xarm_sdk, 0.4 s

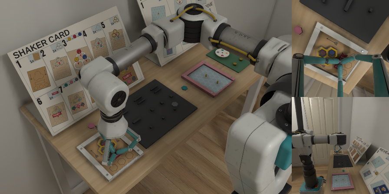R 389 190 -4, 1 1 -100, -100 -6 -1, 7, tips 0 -10 170, 8 4 168, -9 5 168. Camera -86 468 808, 54 -46 -71, -65 -76 0
arm.set_servo_cartesian([389.3, 189.7, -4.1, -179.4, 0.7, -86.6])
arm.set_gripper_position(33)
arm.move_thumb(0.0, -10.3, 169.5)
arm.move_index(8.3, 4.1, 168.3)
arm.move_middle(-8.7, 4.6, 168.2)

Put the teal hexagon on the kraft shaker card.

arm.set_servo_cartesian([396.4, 180.5, 41.6, -167.9, 13.2, -88.6])
arm.set_gripper_position(151)
arm.move_thumb(0.0, -22.4, 167.9)
arm.move_index(18.6, 11.3, 167.3)
arm.move_middle(-19.1, 10.8, 167.2)
